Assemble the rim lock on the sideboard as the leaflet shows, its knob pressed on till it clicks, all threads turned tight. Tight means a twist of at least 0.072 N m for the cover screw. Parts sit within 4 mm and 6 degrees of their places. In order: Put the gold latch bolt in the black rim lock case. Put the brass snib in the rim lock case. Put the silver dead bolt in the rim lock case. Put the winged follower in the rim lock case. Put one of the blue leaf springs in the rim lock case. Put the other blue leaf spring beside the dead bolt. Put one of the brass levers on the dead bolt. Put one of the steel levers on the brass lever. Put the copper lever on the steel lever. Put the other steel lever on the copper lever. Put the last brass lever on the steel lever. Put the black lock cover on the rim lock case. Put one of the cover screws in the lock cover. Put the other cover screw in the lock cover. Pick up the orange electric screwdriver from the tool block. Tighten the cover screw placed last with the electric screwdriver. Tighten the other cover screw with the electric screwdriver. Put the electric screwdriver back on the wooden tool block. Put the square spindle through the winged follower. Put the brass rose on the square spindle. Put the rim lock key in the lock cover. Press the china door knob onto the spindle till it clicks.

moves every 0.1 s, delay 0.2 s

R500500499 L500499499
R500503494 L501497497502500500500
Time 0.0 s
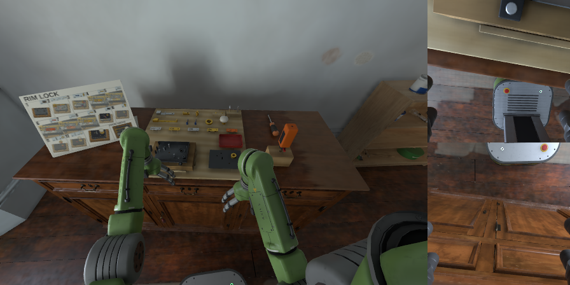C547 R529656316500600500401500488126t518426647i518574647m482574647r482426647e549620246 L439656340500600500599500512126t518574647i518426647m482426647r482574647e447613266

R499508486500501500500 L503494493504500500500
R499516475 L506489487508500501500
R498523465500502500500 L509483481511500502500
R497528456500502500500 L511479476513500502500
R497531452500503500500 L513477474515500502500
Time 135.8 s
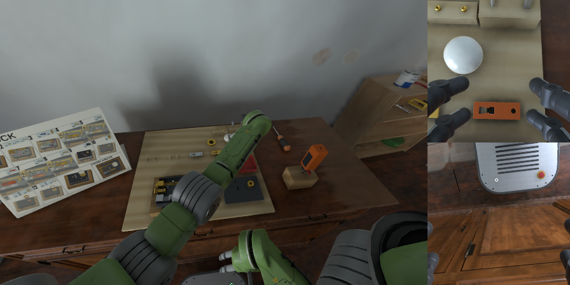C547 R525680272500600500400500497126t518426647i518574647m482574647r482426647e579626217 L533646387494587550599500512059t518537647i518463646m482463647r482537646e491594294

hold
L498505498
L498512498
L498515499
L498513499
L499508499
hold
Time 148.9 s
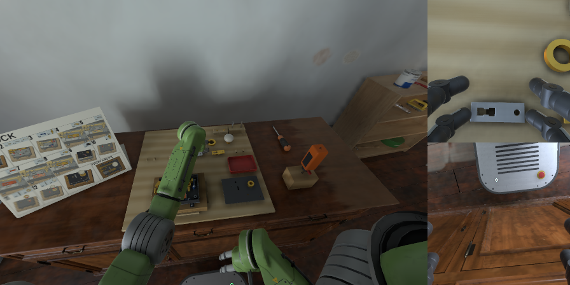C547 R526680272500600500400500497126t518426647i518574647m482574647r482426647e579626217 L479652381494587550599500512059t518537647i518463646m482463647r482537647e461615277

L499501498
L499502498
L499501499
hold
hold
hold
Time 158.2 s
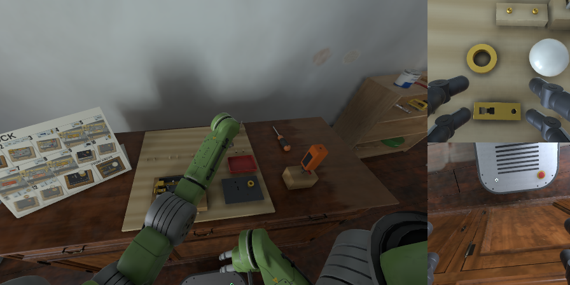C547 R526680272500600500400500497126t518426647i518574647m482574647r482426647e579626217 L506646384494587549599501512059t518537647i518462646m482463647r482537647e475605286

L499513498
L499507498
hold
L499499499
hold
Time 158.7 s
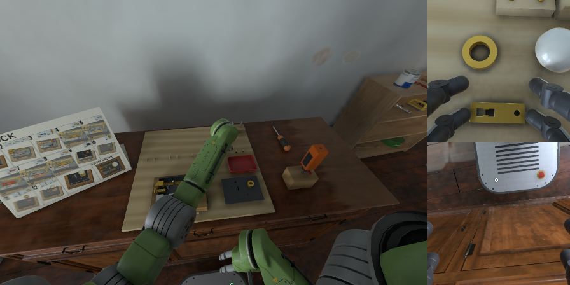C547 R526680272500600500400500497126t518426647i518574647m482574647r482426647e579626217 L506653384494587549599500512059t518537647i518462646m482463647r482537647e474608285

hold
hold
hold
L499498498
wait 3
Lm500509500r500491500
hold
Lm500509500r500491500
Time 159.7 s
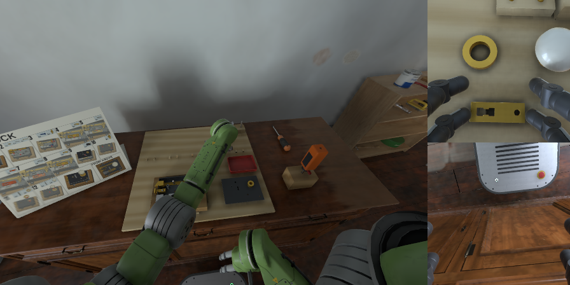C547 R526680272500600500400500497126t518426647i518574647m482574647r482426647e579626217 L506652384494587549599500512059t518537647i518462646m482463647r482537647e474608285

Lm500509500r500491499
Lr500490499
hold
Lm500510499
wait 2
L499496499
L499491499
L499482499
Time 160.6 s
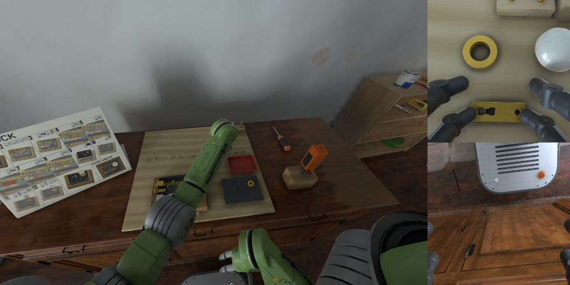C547 R526680272500600500400500497126t518426647i518574647m482574647r482426647e579626217 L506652384494587549599500512059t518537647i518462646m482469649r482531648e474608285

L497475497
L491471487
L484472475
L477478464
L472483458
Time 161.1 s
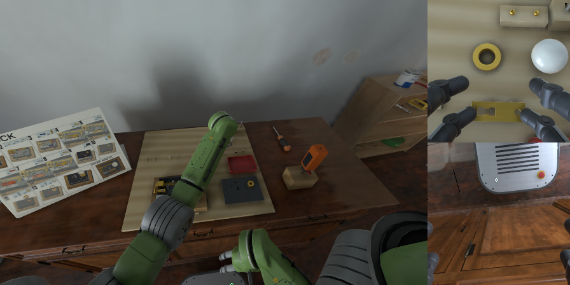C547 R525680272499600500400499497126t518426647i518574647m482574647r482426647e578626216 L503642380495587550599500512059t518537647i518462646m482469649r482531648e473605283

L470488455
L470491455
L470495455
L470497455
L470499454
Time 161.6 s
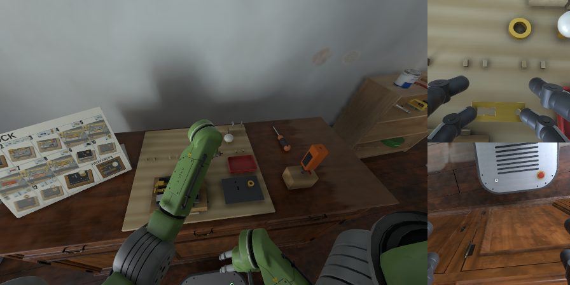C547 R526680272499600500400499497126t518426647i518574647m482574647r482426647e579626217 L490634360495586551599499511059t518537647i518462646m482469649r482531648e463609266

L470500454
L470501454
L470502455
L472502458
L476502463
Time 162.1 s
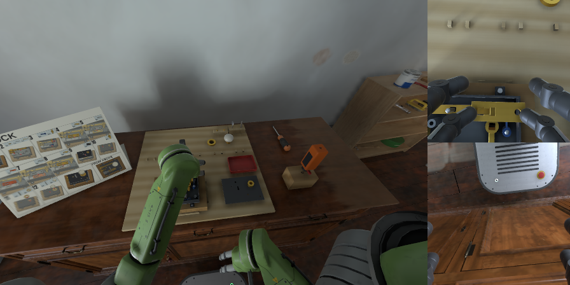C547 R526680272499600500400499497126t518426647i518574647m482574647r482426647e579626217 L475634336495586551599499511059t518537647i518462646m482469649r482531648e453616245

L482505473
L489507484
L494506493
hold
hold
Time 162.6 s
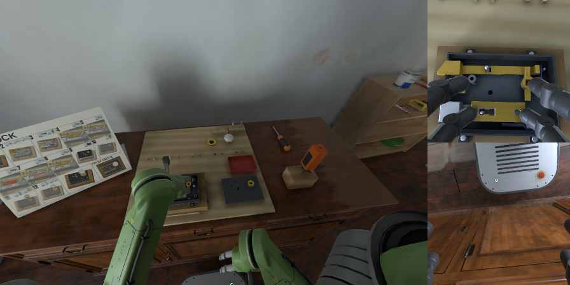C547 R526680272500600500400500497126t518426647i518574647m482574647r482426647e579626217 L466636323495586550599499512059t518537647i518462646m482469649r482531648e446617228

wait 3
L500500500
hold
L501501500
hold
L500500500
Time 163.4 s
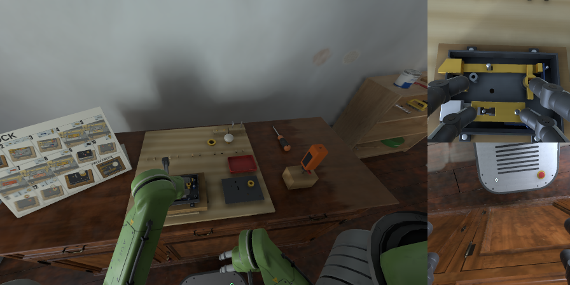C547 R526680272500600500400500497126t518426647i518574647m482574647r482426647e579626217 L465636322494587550599500512059t518537647i518462646m482469649r482531648e446617227

hold
L500501500
L500505499
L500507499
L500506499
L499505500
L499505500
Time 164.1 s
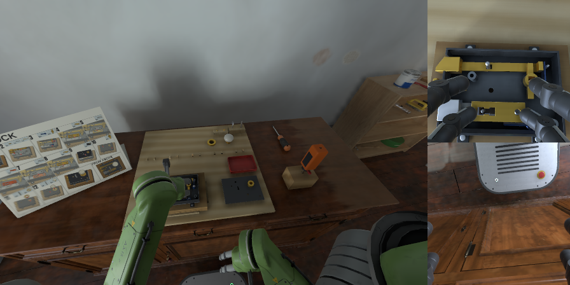C547 R526680272500600500400500497126t518426647i518574647m482574647r482426647e579626217 L466638322494587550599500512059t518537647i518462646m482469649r482531648e446618226

L500505500
hold
hold
hold
Lm500505499r500495499
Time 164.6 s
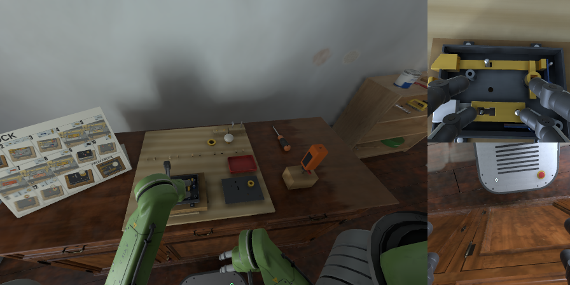C547 R526680272500600500400500497126t518426647i518574647m482574647r482426647e579626217 L466641322494587550599500512059t518537647i518462646m482469649r482531648e445619226

Lm500501500r500499500
Lt500501500i500499500m500499500r500501500
Lt500502500i500498500m500498500r500502500
Lt500503500i500497500m500497500r500503500
Lt500501500i500499500m500495499r500506499
L499499500t500499500i500501500m500494498
L499495500t500498500i500503500m500496498
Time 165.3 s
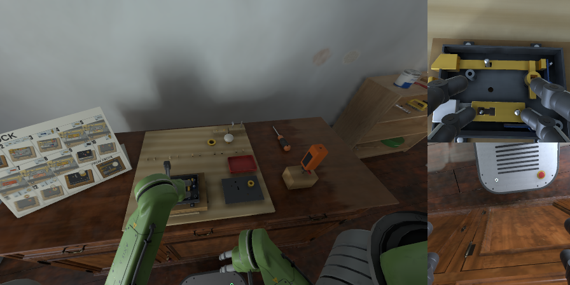C547 R526680272500600500400500497126t518426647i518574647m482574647r482426647e579626217 L466640322494587550599500512062t518539647i518461646m482467649r482533648e445619226

L499491499t500498500m500498499r500501499
L496489492
L490489483499500500500
L481493469497500500500
L475497459495500500500m500501500
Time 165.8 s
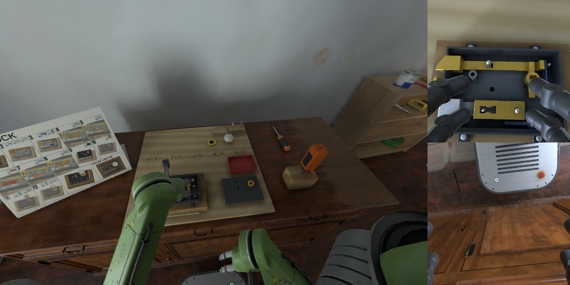C547 R526680272500600500400500497126t518426647i518574647m482574647r482426647e579626217 L465637321494587550599500512059t518538647i518463646m482462647r482537647e445618225

L473500455495500500500
L474500458495500500500
L479501467496500500500
L486501478496500500500
L493501489
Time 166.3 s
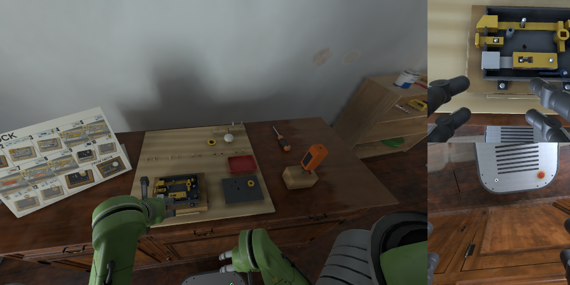C547 R526680272500600500400500497126t518426647i518574647m482574647r482426647e579626217 L454635302495589545599500511058t518537647i518463647m482463647r482537647e445624212

hold
hold
Le500505503
hold
hold
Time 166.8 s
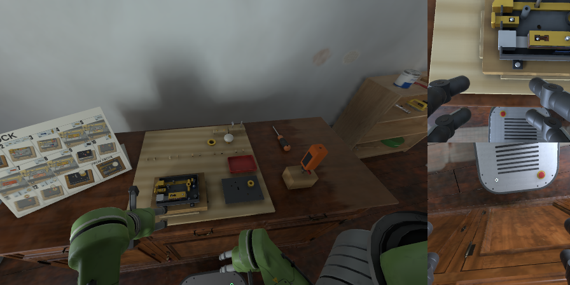C547 R526680272500600500400500497126t518426647i518574647m482574647r482426647e579626217 L450636296495591542599500511058t518537647i518463647m482463647r482537647e447625208

hold
R500495500e500495500 L500496500e500498501
R500488500e500488500 L500488500e500490501
R500480500e500481500 L499479500e500481501
R500474500e500477500 L499474500e500475501
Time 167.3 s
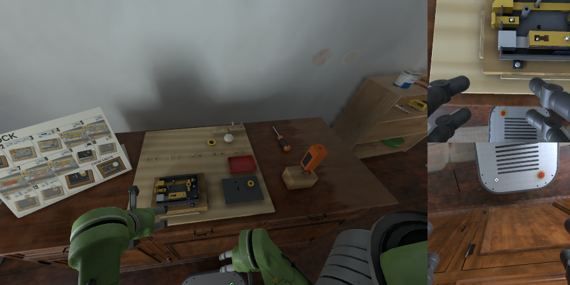C547 R526679272500600500400500497126t518426647i518574647m482574647r482426647e579627217 L450635296495591542599500511058t518537647i518463647m482463647r482537647e447626209

R500472501e499476500 L500473500e500474501
R500474500e499476500 L500474500e500475501
R500476500e500476501 L500476500e500476500
R500477500e500476500 L500477501e500477500
R500479501e500477500 L500479501e500478499
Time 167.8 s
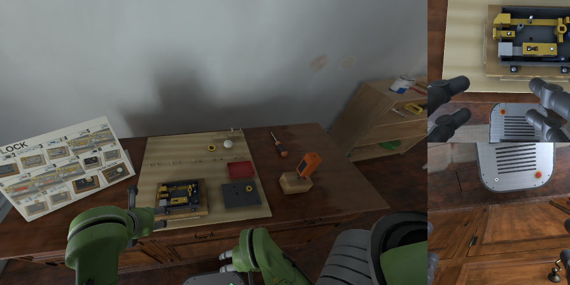C547 R526678272500600500400500497126t518426647i518574647m482574647r482426647e579627217 L450634296495591542599500511058t518537647i518463647m482463647r482537647e447626209

R500485500e500480500 L500485500e500483498
R499493500e500489500 L500493500e500491498
hold
R500500500
hold
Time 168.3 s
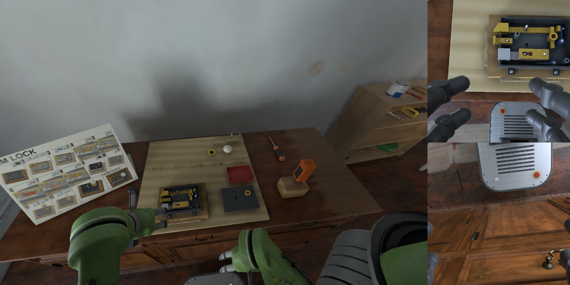C547 R526680272500600500400500497126t518426647i518574647m482574647r482426647e579626217 L450635296495591542599500511058t518537647i518463647m482463647r482537647e447625209

hold
B499500501
B492498505
B480494513
B466490523
B455486530
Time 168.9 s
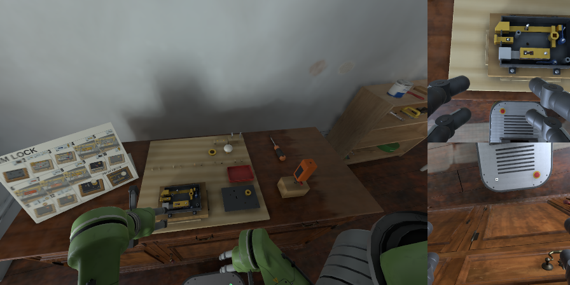C547 R526680271500600500400500497126t518426647i518574647m482574647r482426647e579626216 L450635295495591542599500511058t518537647i518463647m482463647r482537647e447625208

B448484535
B447483535
B451485533
B460487528
B472491520
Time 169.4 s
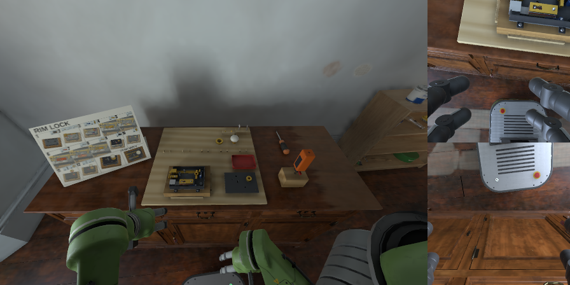C547 R526679273500600500400500497126t518426647i518574647m482574647r482426647e578626221 L450635296495590542599500511058t518537647i518463647m482463647r482537647e445625214

B486496510
hold
hold
hold
hold
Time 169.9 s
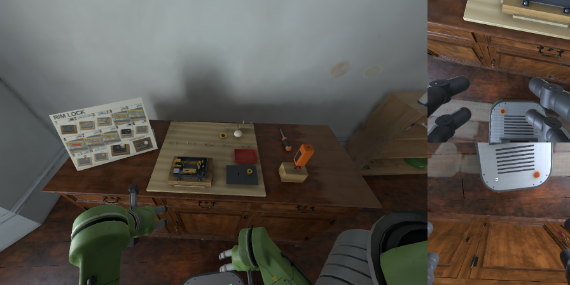C547 R525680273499600500400499497126t518426647i518574647m482574647r482426647e577626218 L450635297495591542599500511058t518537647i518463647m482463647r482537647e446625211

hold
hold
hold
L499500501
hold
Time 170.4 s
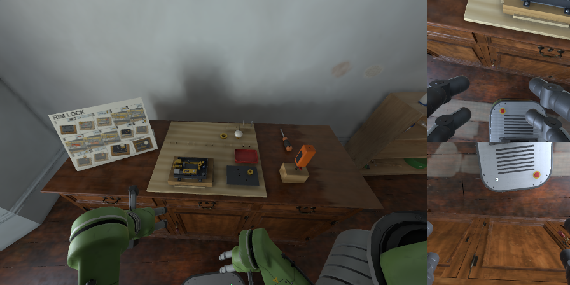C547 R526679272500600500400500497126t518426647i518574647m482574647r482426647e579626218 L450635296495591542599500511058t518537647i518463647m482463647r482537647e446625210

hold
hold
hold
hold
hold
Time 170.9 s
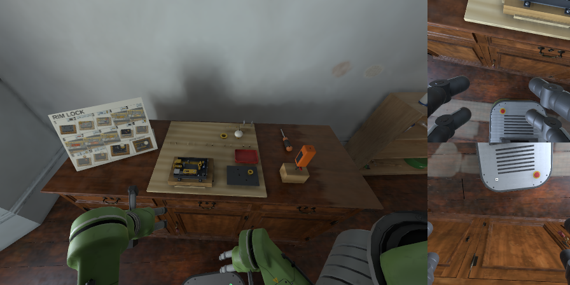C547 R526679272500600500400500497126t518426647i518574647m482574647r482426647e579626217 L450635296495591542599500511058t518537647i518463647m482463647r482537647e447625209

hold
hold
hold
hold
hold
R500498505500503500500
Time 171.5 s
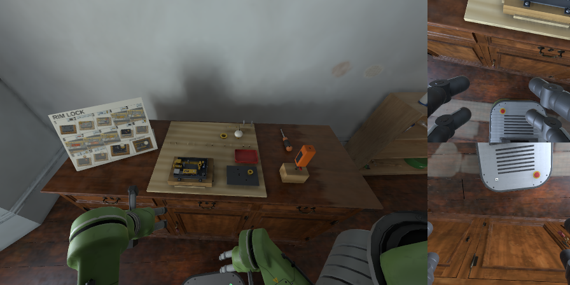C547 R526679272500600500400500497126t518426647i518574647m482574647r482426647e579626217 L450635296495591542599500511058t518537647i518463647m482463647r482537647e447625209

R501496512500507500500
R501493520500512500500e475512502
R500490527500516500500e470517508
R500488532500518500500e468514515
R501488533500519499500
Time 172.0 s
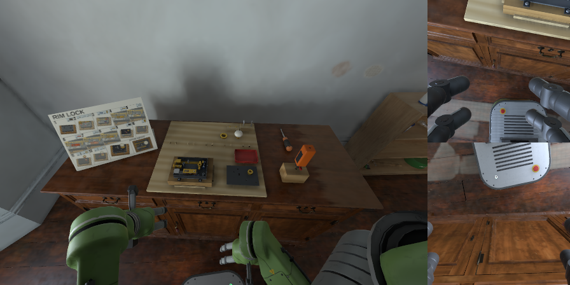C547 R526677278499600500400499509126t518426647i518574647m482574647r482426647e573627217 L450634296495591542599500511058t518537647i518463647m482463647r482537647e447625209

R502488534500520499500
R502488534500520499500
R502488534500520500500
R502490534500520500500
R502491535501520500500
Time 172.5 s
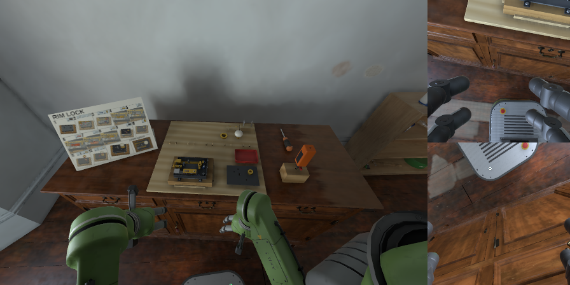C547 R527671295500600499410500543126t518426647i518574647m482574647r482426647e558631227 L450635296495591542599500511058t518537647i518463647m482463647r482537647e447625209

R503492536501520499500e486496530
R504494537501520499500
R505496538500519500500
R506499539500520500500
R506499540501520500500
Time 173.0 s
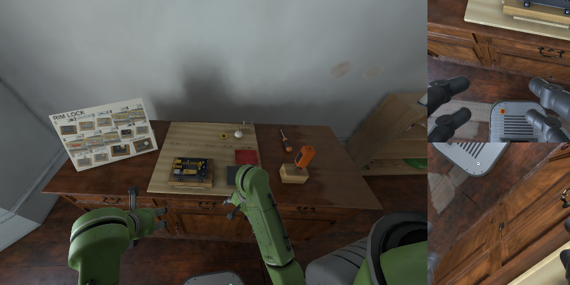C547 R528668313500600499431501572126t518426647i518574647m482574647r482426647e550631243 L450636296495591542599500511058t518537647i518463647m482463647r482537647e447626209

R507501540501520500500
R507502540501519500500
R507502541501520500500
R507502541501520499500
R507503541501520499500
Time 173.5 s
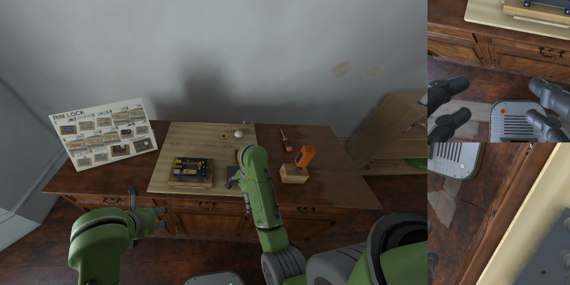C547 R532669334500600499460501592126t518426647i518574647m482574647r482426647e545632262 L450636296495591542599500511058t518537647i518463647m482463647r482537647e447626208

R507503540502519500500
R507502538502518500500
R506502534501517500500
R505501525501513500500
R503501516501509500500
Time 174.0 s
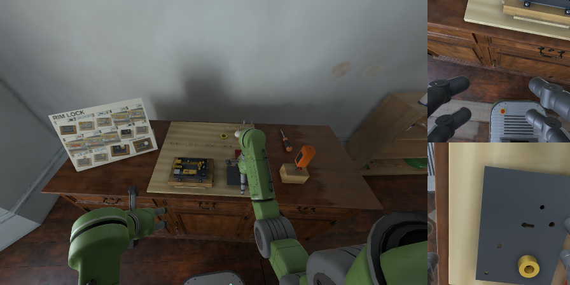C547 R535670353500600499491501600126t518426647i518574647m482574647r482426647e544633282 L450636295495591542599500511058t518537647i518463647m482463647r482537647e447626208

R501500507
hold
R500499499
R500500499501500500500
hold
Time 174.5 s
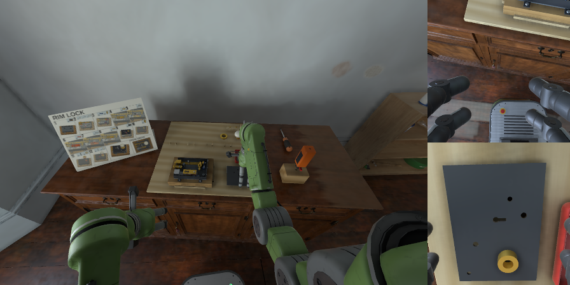C547 R537671361500600499505501600126t518426647i518574647m482574647r482426647e544633289 L450636295495591542599500511058t518537647i518463647m482463647r482537647e447626208

hold
R500499499
hold
R500502498t500505500i500495500m500495500r500505500
R500507497t500510503i500486504m500486504r500514504
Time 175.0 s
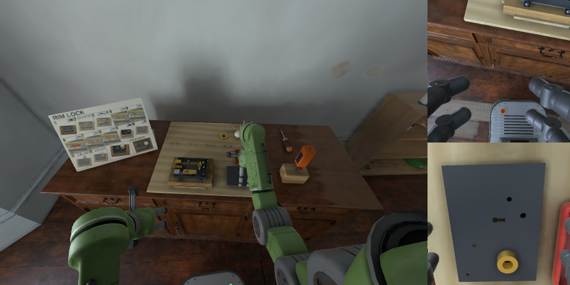C547 R537671361500600500505500600126t518426647i518574647m482574647r482426647e544633289 L450636295495591542599500511058t518537647i518463647m482463647r482537647e447626208

R500511496t500501500i500499500m500499500r500501500
R500513497t500504501i500492502m500492502r500508502
R500514498t500517503i500473503m500473503r500527503
R500512499t500499499i500501499m500501499r500499499
R500509498i500510497m500510497r500491497
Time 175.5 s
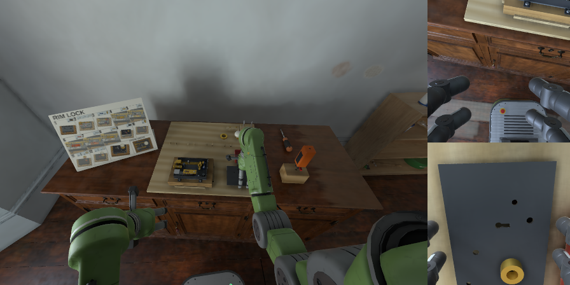C547 R536676361500600500505500600113t518434648i518563649m482563649r482437649e544636288 L450636295495591542599500511058t518537647i518463647m482463647r482537647e447626208

Rt500492497i500512496m500512496r500491497
Rt500497499i500506498m500506498r500495498
Ri500501499m500501499r500499499
Rt500501500
Ri500499500m500499500
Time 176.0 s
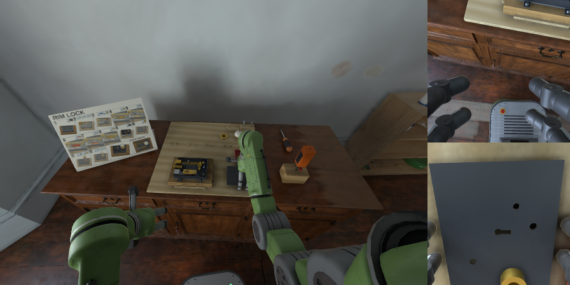C547 R536679360500600500505500600124t518430647i518570646m482570646r482431646e544637287 L450636295495591542599500511058t518537647i518463647m482463647r482537647e447626208

hold
R501499498
R501499498
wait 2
Rt500505500i500494500m500494500r500506500
Rt500511500i500488500m500488500r500512500
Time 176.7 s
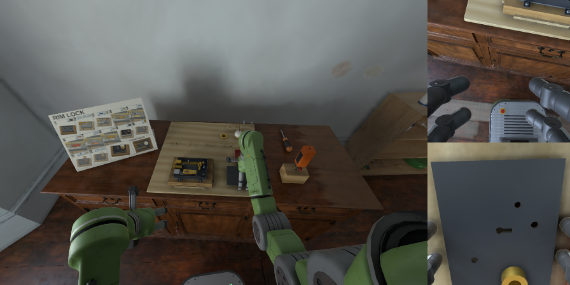C547 R537679360500600500505500600122t518431647i518569646m482569646r482431646e544637286 L450636295495591542599500511058t518537647i518463647m482463647r482537647e447626208

Rt500511500i500488500m500488500r500512500
Rt500507500i500501500m500501500r500505500
Rt500498501i500495502m500495502r500506502
Rt500502502i500485502m500485502r500513502
Rt500508502i500476502m500476502r500519502
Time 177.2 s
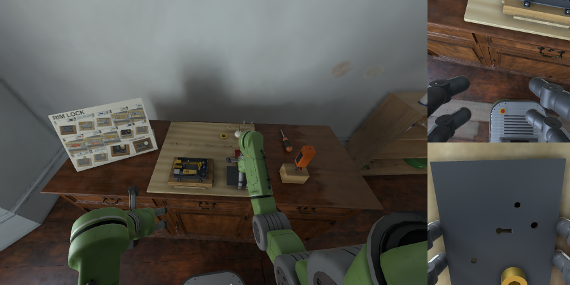C547 R537679360500600500505500600107t518440647i518563646m482563646r482440646e544637286 L450636295495591542599500511058t518537647i518463647m482463647r482537647e447626208

Rt500510502i500480502m500480502r500522502
Ri500483502
Rt500511501m500483501
Rr500522501
Ri500483501
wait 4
R500498499
hold
hold
R500495499
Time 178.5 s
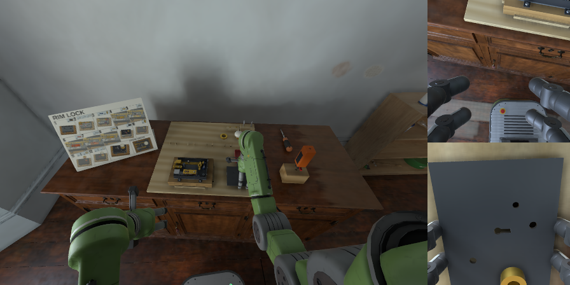C547 R537679360500600500505500600104t518439647i518559647m482560647r482440647e544637286 L450636295495591542599500511058t518537647i518463647m482463647r482537647e447626208

R500493499
R500490499
R500490500
R500492500
R500495499
hold
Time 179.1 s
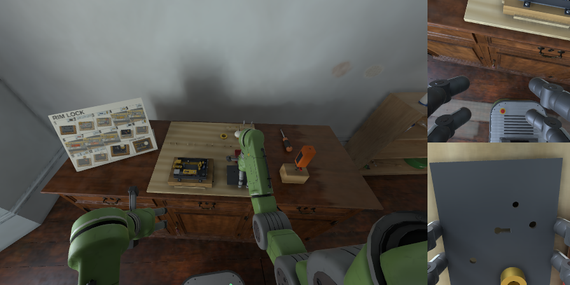C547 R537676360500600500505500600104t518439647i518559647m482560647r482440647e544636287 L450636295495591542599500511058t518537647i518463647m482463647r482537647e447626208

hold
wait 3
R500499498
hold
hold
hold
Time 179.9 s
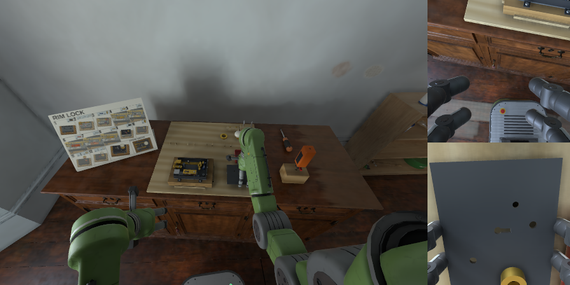C547 R537675360500600500505500600104t518439647i518559647m482560647r482440647e544636287 L450636295495591542599500511058t518537647i518463647m482463647r482537647e447626208

R500494499
R500488499
R499478499
R497471499
R486469501
R473472501
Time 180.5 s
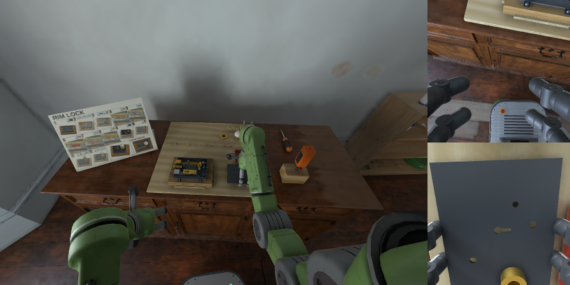C547 R537671360500600500505500600104t518439647i518559647m482560647r482440647e544634287 L450636295495591542599500511058t518537647i518463647m482463647r482537647e447626208

R459482503
R450492504500500501500
R445498504
R445498505
R446498504
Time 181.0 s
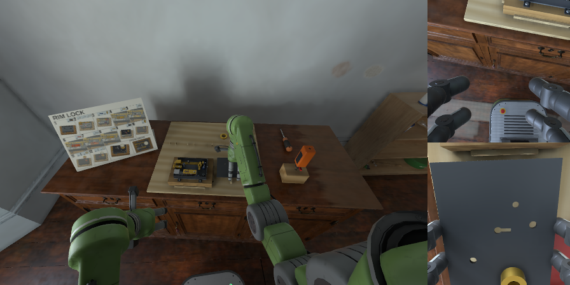C547 R521661362500600500505500600104t518439647i518559647m482560647r482440647e538626292 L450636295495591542599500511058t518537647i518463647m482463647r482537647e447626208

R446498504
R446497503
R447497503500500502500
R451498503
R457500503
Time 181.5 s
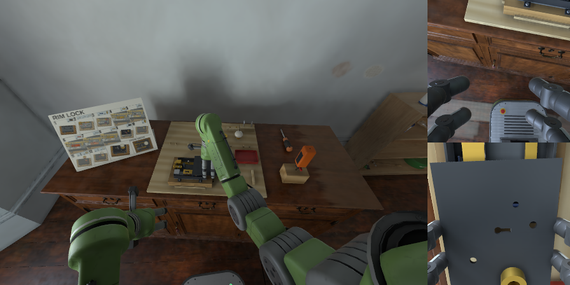C547 R496661364500600499505501600104t518439647i518559647m482560647r482440647e524625299 L450636295495591542599500511058t518537647i518463647m482463647r482537647e447626208

R470504502
R483507501
R495506500
hold
R502498499
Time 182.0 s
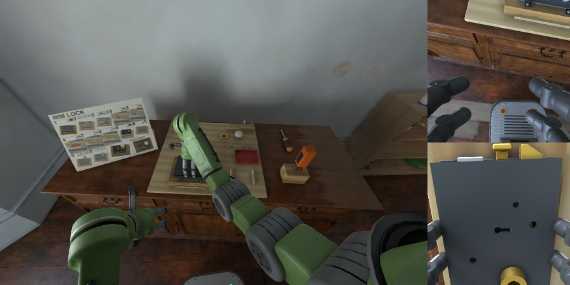C547 R474663366499600498505502600104t518439647i518559647m482560647r482440647e515620303 L450636295495591542599500511058t518537647i518463647m482463647r482537647e448626207

hold
hold
hold
hold
R502498499t500509502m500481502r500521502
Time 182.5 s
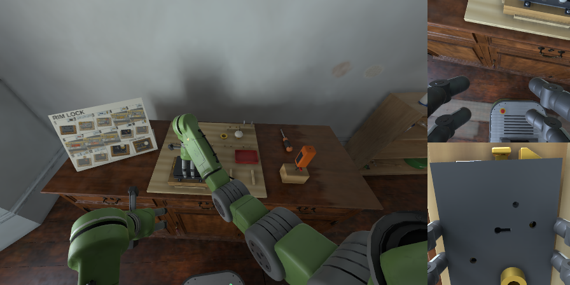C547 R473664366498600499505501600104t518439647i518559647m482560647r482440647e514620303 L450636295495591542599500511058t518537647i518463647m482463647r482537647e447625208

hold
hold
hold
R501500499500501500500
R501502499
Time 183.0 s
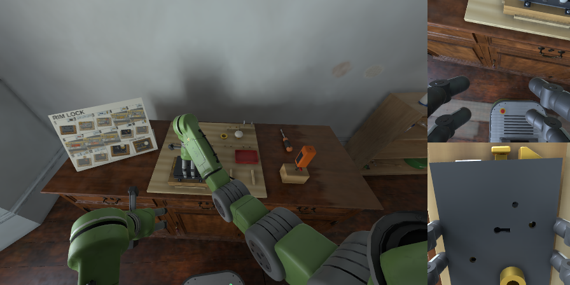C547 R474664366498600499505501600104t518439648i518559647m482559647r482439647e515620303 L450636295495591542599500511058t518537647i518463647m482463647r482537647e447625208

R501502499
R501501499500500501500
R501501499
R501502499
R501502498
